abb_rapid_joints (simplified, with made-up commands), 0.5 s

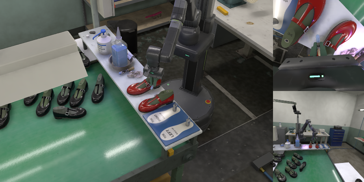R joints -13 50 71 0 60 1, 635 64 84, -4 -1 -100, 20 -98 0, 9. Torso joints 497. Base. Camera 1737 716 1243, -59 -42 -69, -57 82 -1
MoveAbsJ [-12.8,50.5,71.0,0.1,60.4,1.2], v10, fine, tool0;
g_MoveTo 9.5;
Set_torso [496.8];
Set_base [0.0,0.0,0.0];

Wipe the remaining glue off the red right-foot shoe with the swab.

MoveAbsJ [-12.8,51.3,71.1,0.1,59.6,1.2], v20, fine, tool0;
g_MoveTo 0.0;
Set_base [-0.1,-0.1,0.0];
